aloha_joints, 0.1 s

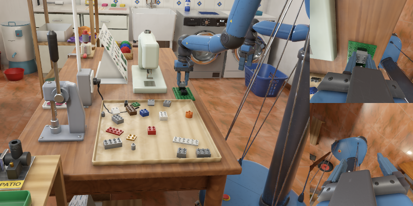R joints 2 -29 121 0 -91 -2, 252 -222 882, 0 0 -100, 0 -100 0, 94. L joints -18 8 73 0 -81 -26, 457 92 807, 0 0 -100, -70 -72 0, 31. Torso joints 805. Base. Camera -331 1268 1353, 58 -69 -43, -76 -65 4
[-0.316, 0.148, 1.266, 0.000, -1.418, -0.453, 0.33, 0.038, -0.513, 2.104, 0.000, -1.591, -0.038, 1.00, 0.805, 0.000, 0.000, 0.000]

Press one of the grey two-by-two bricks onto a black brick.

[-0.316, 0.154, 1.240, 0.000, -1.399, -0.453, 0.21, 0.037, -0.510, 2.104, 0.000, -1.594, -0.037, 1.00, 0.805, 0.000, 0.000, 0.000]
